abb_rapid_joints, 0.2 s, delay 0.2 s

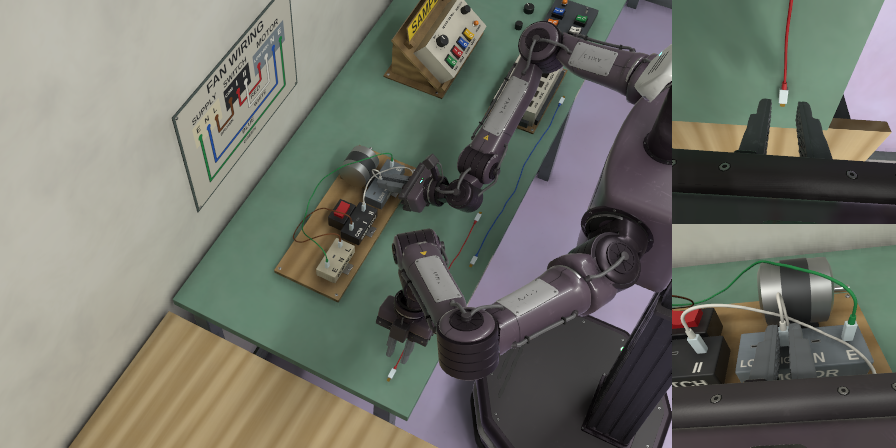R joints 80 16 -123 95 -2 -77 -57, 592 4 59, 94 -1 -34, -2 -100 0, 8. L joints 115 64 -136 120 -80 -14 -127, 371 382 56, 0 34 -94, -100 1 1, 22. Torso joints 700. Base. Camera 88 1097 1667, 28 -48 -83, -88 -48 -2
T_ROB_R: MoveAbsJ [79.9,15.5,-122.6,94.8,-1.7,-77.3,-56.6], vmax, fine, tool0;
T_ROB_R: g_MoveTo 8.5;
T_ROB_L: MoveAbsJ [115.1,63.5,-136.0,120.0,-80.3,-13.8,-126.9], vmax, fine, tool0;
T_ROB_L: g_MoveTo 22.4;
Set_torso [699.7];
Set_base [0.0,0.0,0.0];

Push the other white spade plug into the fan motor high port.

T_ROB_R: MoveAbsJ [80.3,15.4,-123.1,94.9,-1.2,-77.2,-56.3], vmax, fine, tool0;
T_ROB_R: g_MoveTo 22.5;
T_ROB_L: MoveAbsJ [115.1,63.5,-136.0,120.0,-80.3,-13.9,-126.9], vmax, fine, tool0;
Set_base [0.1,0.1,0.0];
